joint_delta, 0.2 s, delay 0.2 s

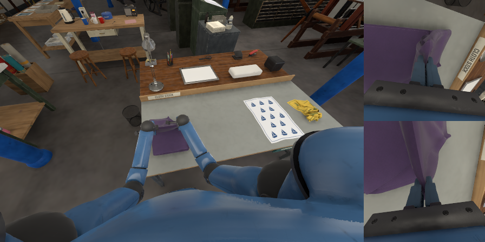R joints -16 12 89 -8 -75 106, 597 -98 983, 46 0 -89, 89 1 46, 11. L joints -15 11 90 -7 -74 -74, 595 101 984, 47 -1 -88, 88 1 47, 7. Torso joints 840. Base. Head -11 55. Camera 101 -14 1755, 56 -11 -82, -20 -98 0

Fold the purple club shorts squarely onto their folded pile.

R490452533487542516495 L486454528481543519498 B500500500
